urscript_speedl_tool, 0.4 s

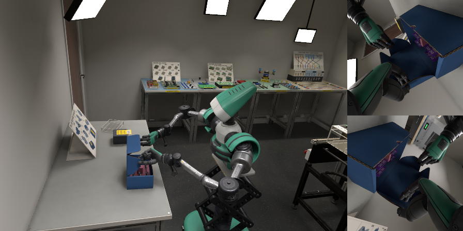R -177 809 1398, -98 17 -4, 4 -1 -100, 19, tips 15 19 125, 24 52 126, 6 55 125, -10 40 66, -22 39 59. L -141 808 1182, -93 18 -32, 32 0 -95, 0, tips 16 -40 121, 23 -55 123, 6 -55 123, -11 -43 56, -22 -41 51. Base. Camera 1845, 3 40 92, 100 -7 0

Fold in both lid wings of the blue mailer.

speedl(in_tool([0.002, 0.019, -0.007, 0.00, 0.00, 0.00]), a=5) # right
rq_move(255) # right
set_thumb([0.004, 0.052, -0.012]) # right
set_index([-0.008, -0.022, -0.011]) # right
set_middle([-0.003, -0.014, -0.010]) # right
set_ring([0.000, 0.000, -0.006]) # right
set_little([0.000, -0.001, -0.008]) # right
speedl(in_tool([-0.001, -0.022, -0.007, 0.00, 0.00, 0.00]), a=5) # left
rq_move(255) # left
set_thumb([0.000, -0.006, -0.004]) # left
set_index([-0.002, 0.007, -0.001]) # left
set_middle([0.001, 0.009, 0.000]) # left
set_ring([0.000, 0.000, 0.000]) # left
set_little([0.000, 0.000, 0.000]) # left
set_base([0.000, 0.000, 0.000])
